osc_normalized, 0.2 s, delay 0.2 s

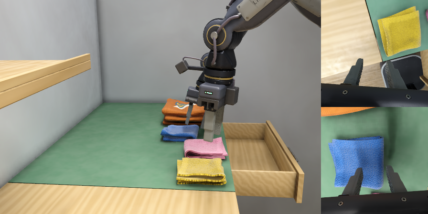R 580 -200 834, 26 0 -97, -97 -1 -26, 45. L 527 211 937, 8 -3 -100, -35 -94 0, 43. Base. Camera 545 964 1192, 13 -96 -25, -99 -13 -2

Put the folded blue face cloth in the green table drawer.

[0.011, 0.002, -0.045, -0.009, -0.010, -0.023, 0.19, 0.000, 0.000, 0.000, 0.000, 0.000, 0.000, 0.22, 0.000, 0.000, 0.000]
